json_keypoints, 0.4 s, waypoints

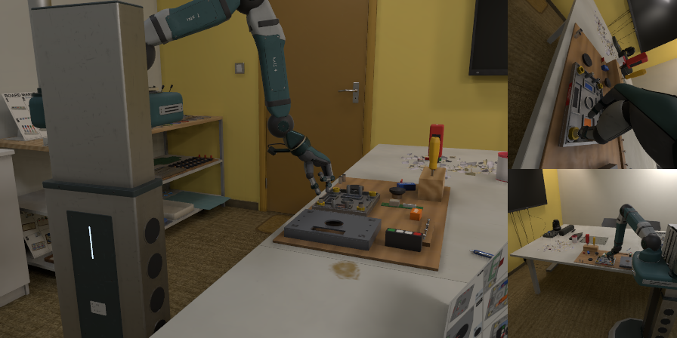R 314 -455 68, -19 -26 -95, 79 -61 1, 10, tips 15 29 124, 15 65 126, 6 44 72. Base. Camera -902 -705 416, 91 35 -22, 36 -93 -1
{"arm": {"points": [336.1, -423.9, 181.8, 301.9, -446.1, 67.9, 325.8, -464.6, 68.4], "thumb": [14.8, 29.3, 124.5], "index": [15.1, 64.9, 125.6], "middle": [6.1, 44.2, 72.4]}, "base": [0.0, 0.0, 0.000]}

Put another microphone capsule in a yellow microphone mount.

{"arm": {"points": [462.8, -453.3, 194.7, 464.4, -449.0, 73.9, 483.0, -472.7, 77.1], "thumb": [14.8, 29.4, 124.4], "index": [14.8, 65.2, 125.4], "middle": [6.1, 43.1, 74.0]}}
